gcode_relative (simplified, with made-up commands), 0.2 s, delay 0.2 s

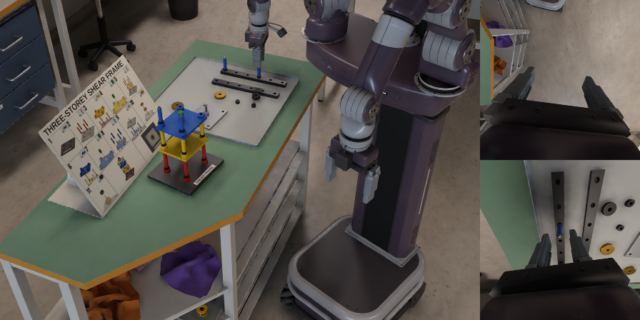R -35 -540 868, 0 -1 -100, 87 50 0, 38. L 461 213 1075, 0 0 -100, 0 100 0, 94. Base. Camera 1354 778 2031, -53 -55 -65, -70 71 -2

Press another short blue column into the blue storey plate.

T1 G91 G1 X-0.2 Y-0.2 Z-8.5
